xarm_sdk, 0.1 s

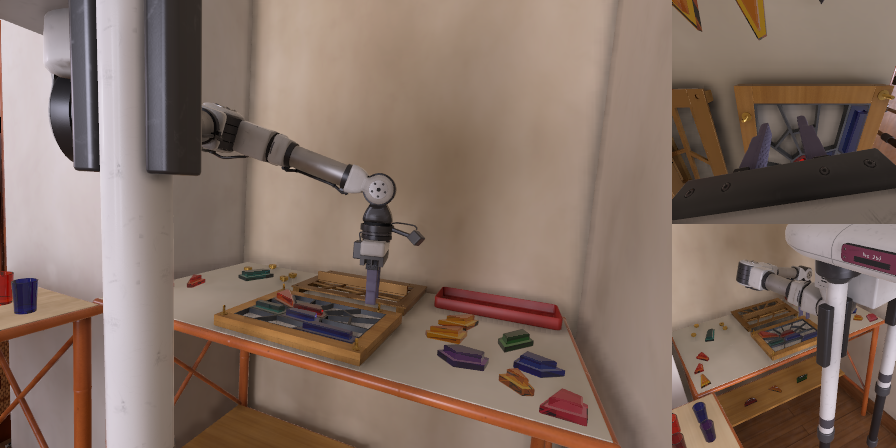R 655 -239 75, 0 0 -100, -100 -6 0, 37. Base. Camera -113 -375 297, 96 28 -10, 29 -96 6
arm.set_servo_cartesian([655.2, -239.4, 74.5, 180.0, 0.1, -86.6])
arm.set_gripper_position(286)
base.move(0.0, 0.0, 0.0)

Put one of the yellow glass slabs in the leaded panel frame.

arm.set_servo_cartesian([660.0, -295.5, 74.5, 180.2, -0.4, -80.1])
base.move(0.2, 0.0, 0.0)
